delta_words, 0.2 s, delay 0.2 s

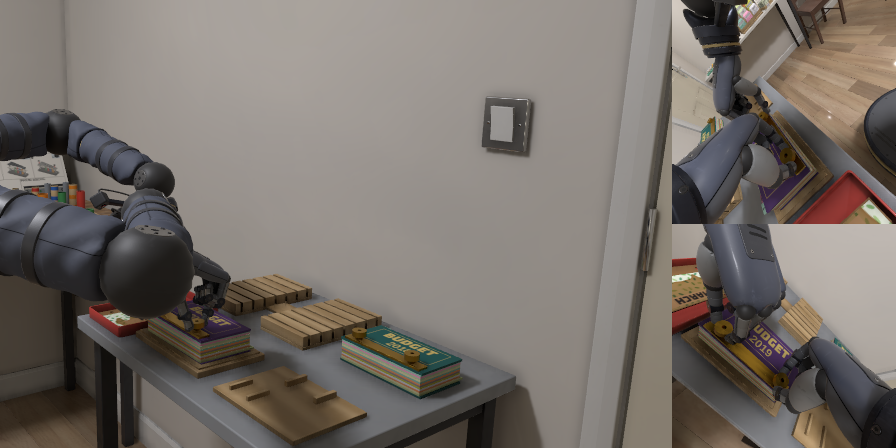R -211 404 1080, 0 100 0, 63 0 78, 8, tips 14 31 124, 16 63 124, 6 45 63, -10 43 56, -22 41 51. L -290 404 1172, 0 100 0, -47 0 88, 9, tips 16 -31 124, 15 -65 125, 7 -45 63, -10 -43 56, -22 -41 51. Base. Camera 482, 1 21 98, 100 -4 0

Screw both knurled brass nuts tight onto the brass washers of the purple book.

R right 0 cw 37 close 8t502507498i501494498m500500500r500500500l500500500 L left 1 near 1 cw 37 close 9t500497500i500504499m500501500r500500500l500500500 B500500500
